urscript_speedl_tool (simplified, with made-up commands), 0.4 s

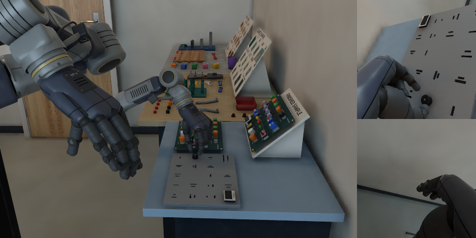R -123 257 485, 0 100 0, 90 0 -45, 96, tips 15 -12 123, 21 106 124, 4 106 125, -13 107 122, -28 104 102. L 40 512 1000, 3 100 -4, -65 5 76, 14, tips 15 -26 124, 16 -67 125, 7 -43 75, -10 -40 66, -22 -39 60. Base. Camera 1355, -1 38 93, 100 3 0

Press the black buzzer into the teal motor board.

right: speedl(in_tool([0.000, 0.000, 0.000, 0.00, 0.00, 0.00]), a=5)
right: rq_move(0)
right: set_thumb([0.000, 0.000, 0.000])
right: set_index([0.000, 0.000, 0.000])
right: set_middle([0.000, 0.000, 0.000])
right: set_ring([0.000, 0.000, 0.000])
right: set_little([0.000, 0.000, 0.000])
left: speedl(in_tool([0.000, 0.001, 0.033, 0.00, 0.00, 0.00]), a=5)
left: rq_move(236)
left: set_thumb([0.000, -0.012, 0.000])
left: set_index([0.000, 0.007, 0.000])
left: set_middle([0.000, 0.000, 0.000])
left: set_ring([0.000, 0.000, 0.000])
left: set_little([0.000, 0.000, 0.000])
set_base([0.000, 0.000, 0.000])
